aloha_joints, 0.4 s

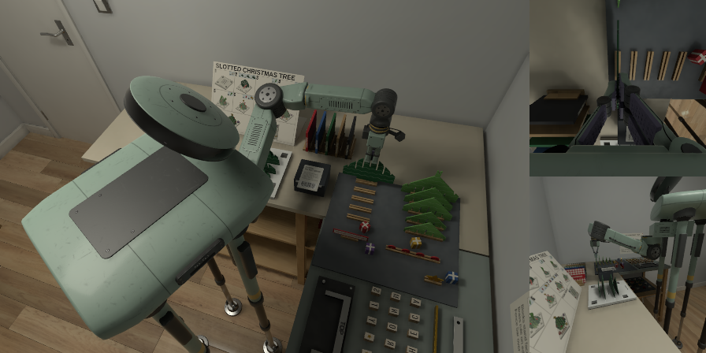R joints -31 112 83 96 68 94 -1, 700 -172 155, 0 0 -100, -91 -41 0, 2. Torso joints 606. Base. Camera -105 -533 1097, 41 49 -77, 70 -71 -9
[-0.550, 1.948, 1.449, 1.676, 1.182, 1.646, -0.018, 0.02, 0.606, 0.000, 0.000, 0.000]

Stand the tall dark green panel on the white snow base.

[-0.684, 2.019, 1.315, 1.711, 1.084, 1.739, 0.020, 0.00, 0.606, 0.000, 0.000, 0.000]
